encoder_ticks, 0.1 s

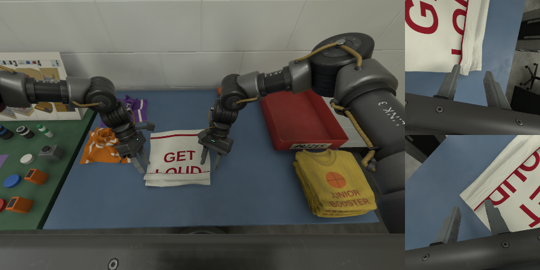R joints 92 9 -118 95 -49 30 31, 393 -24 865, -49 23 -84, 52 85 -7, 40. L joints 91 37 -118 105 -58 28 -111, 386 215 865, -48 -30 -83, -87 5 49, 40. Torso joints 743. Base. Head 0 54. Camera 123 0 1429, 58 0 -81, 0 -100 0
3093,2147,701,3126,1488,2392,2404,40,3087,2474,706,3245,1385,2367,784,40,743,0,0,2048,2047,2667

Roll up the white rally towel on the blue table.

3102,2214,685,3225,1587,2293,2135,41,3064,2570,731,3310,1459,2312,757,43,743,0,0,2048,2046,2667
